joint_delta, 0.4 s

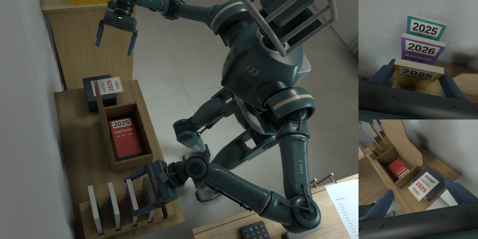R joints 46 52 -18 104 -88 82 -24, 511 -238 223, 40 65 -65, 85 -53 0, 110. L joints 87 69 -84 114 -134 57 57, 578 313 200, 82 0 -57, 0 -100 0, 89. Torso joints 349. Base. Camera 667 561 1036, -30 -46 -84, -93 32 16

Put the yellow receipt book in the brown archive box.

R497501501501500498499500 L572486517490578555456492 T502
